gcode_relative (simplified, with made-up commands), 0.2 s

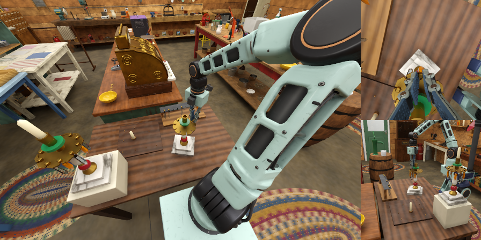R 422 -82 1031, 0 0 -100, -82 -57 0, 11. Base. Camera -4 114 1523, 65 -18 -74, -27 -96 0

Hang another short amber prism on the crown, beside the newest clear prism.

G91 G1 X-1.6 Y6.0 Z-0.5 A0.0 B0.0 C0.0 S6.6
